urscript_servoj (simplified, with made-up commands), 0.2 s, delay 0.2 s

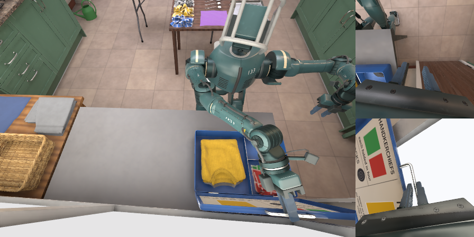R joints 114 -5 -79 27 78 -52 -64, 734 33 1223, 84 34 -43, 45 0 89, 12. L joints 99 97 -71 124 -74 113 -165, 277 418 973, 1 -2 -100, 25 97 -1, 41. Torso joints 279. Base. Camera 723 -242 1725, -46 -7 -89, -7 100 -5
right: servoj([1.9946, -0.0944, -1.3865, 0.4762, 1.3668, -0.9088, -1.1154])
right: rq_move(228)
left: servoj([1.7204, 1.7000, -1.2351, 2.1603, -1.2926, 1.9656, -2.8798])
left: rq_move(159)
set_torso([0.279])
set_base([0.000, 0.000, 0.0000])

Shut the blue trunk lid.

right: servoj([1.9943, -0.1050, -1.3846, 0.4576, 1.3702, -0.9100, -1.1280])
right: rq_move(243)
left: servoj([1.7200, 1.6991, -1.2353, 2.1591, -1.2929, 1.9656, -2.8802])
set_base([0.000, 0.000, 0.0001])
